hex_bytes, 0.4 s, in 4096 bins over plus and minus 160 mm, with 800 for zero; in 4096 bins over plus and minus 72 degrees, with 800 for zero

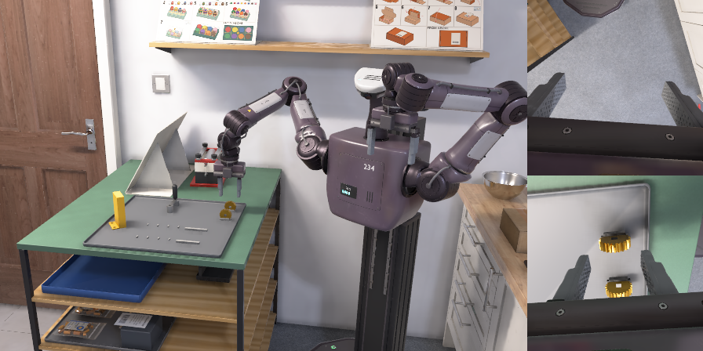R -115 700 1821, 0 100 3, 99 0 -15, 57. L 345 395 1331, 0 100 0, 74 0 -68, 110. Base. Camera 779, 1 33 95, 100 -2 0

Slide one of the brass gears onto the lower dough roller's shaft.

7DA80A9667FC8007CC7BF800800800800800800000800800800
